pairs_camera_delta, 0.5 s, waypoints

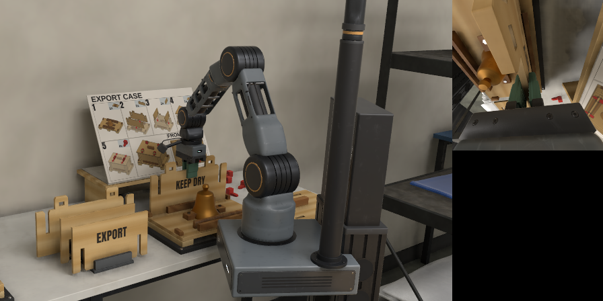R -117 74 1952, -5 96 27, -63 -24 74, 9. Base. Camera 748, 5 -96 -26

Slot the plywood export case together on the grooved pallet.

position x=+0 y=+1 z=+0 grip=+21 | base forward=+0 left=+0 turn_left=+0.0
